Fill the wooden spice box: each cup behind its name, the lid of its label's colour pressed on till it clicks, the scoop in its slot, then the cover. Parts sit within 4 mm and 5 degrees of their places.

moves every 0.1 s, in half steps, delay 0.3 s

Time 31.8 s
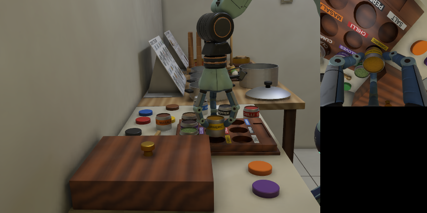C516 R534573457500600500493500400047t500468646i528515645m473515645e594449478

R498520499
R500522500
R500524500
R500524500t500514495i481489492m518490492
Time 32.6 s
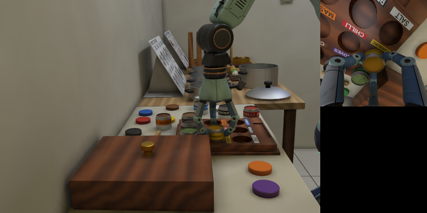C516 R534580457500600500493500400047t500468646i528515645m473515645e589452476

hold
Ri502501500m498501500
Rt500499500i502501500m498502500
Rt500499501i502502501m498502501
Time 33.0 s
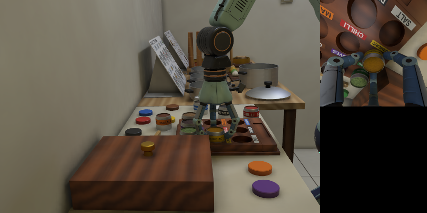C516 R534581457500600500493500400054t500464646i531517646m470517646e588452476

R500496500t500498501m498501501
R502484501
R504468505t500496500i503502500m497502500
R515450521m497502500
R529444540
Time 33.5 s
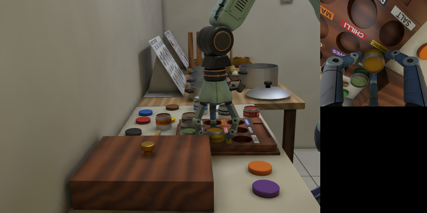C516 R534581457500600500493500400061t500462647i533519647m467519646e589452476

R546458561
R557478575
R563490583
R563498586
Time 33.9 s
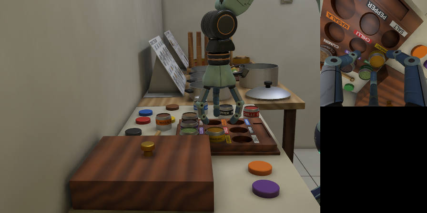C516 R539570463499600499493499400068t500458647i536521647m464521646e597447480

R563500586503500499500
R563500586
R565502587
R565504587
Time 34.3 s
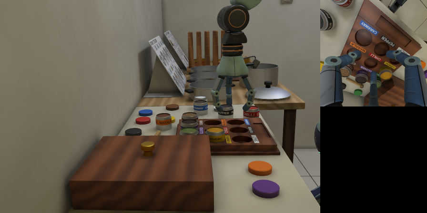C516 R551568479500600499493499400068t500458647i536521647m464521646e610441486

R563504583
R559506578
R546512565
R533518548
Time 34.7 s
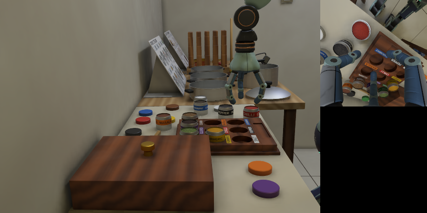C516 R566569500499600499493499400068t500458647i536521647m464521646e619438488

R519518526
R506514509
hold
hold
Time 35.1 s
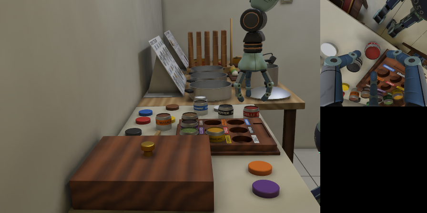C516 R575571512499600499494499400068t500458647i536521647m464521646e621438489

hold
R500514500
R500530500
R499540502501500498500
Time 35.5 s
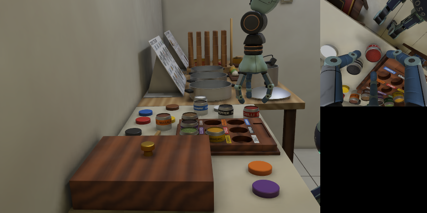C516 R576573513500600500494500400068t500458647i536521647m464521646e620438490

R501542503t500506500i495497500m505497500
R502534501t500504499i495497499m504497499
R500522500t500515496i481489494m519489494
R501510498t500505500i496498500m504498500
